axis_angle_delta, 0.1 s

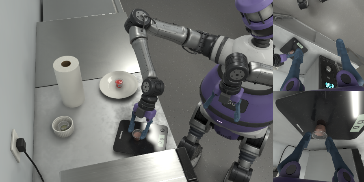R 567 -291 64, 50 -3 -87, 6 100 0, 44. L 445 -10 259, 0 0 -100, 0 100 0, 100. Camera 1167 77 1050, -59 -36 -72, -53 85 0

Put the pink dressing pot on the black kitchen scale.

right position: 0.0 0.0 -0.1; gripper: 5.9
left position: 0.0 0.0 0.0
